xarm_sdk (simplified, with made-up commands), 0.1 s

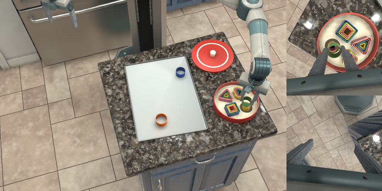R 469 -229 235, 0 0 -100, 0 100 0, 128. L 551 741 79, 0 -2 -100, -16 -99 1, 41. Base. Camera 1483 633 1481, -49 -22 -84, -33 94 -6
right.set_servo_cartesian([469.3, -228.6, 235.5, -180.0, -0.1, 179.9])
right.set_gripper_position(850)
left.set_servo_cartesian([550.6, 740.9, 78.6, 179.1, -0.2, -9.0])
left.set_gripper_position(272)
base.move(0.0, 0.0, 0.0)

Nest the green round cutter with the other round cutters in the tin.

right.set_servo_cartesian([469.2, -228.9, 235.4, -180.1, 0.0, 179.9])
left.set_servo_cartesian([547.4, 751.1, 74.6, 179.7, -0.1, -9.1])
left.set_gripper_position(236)
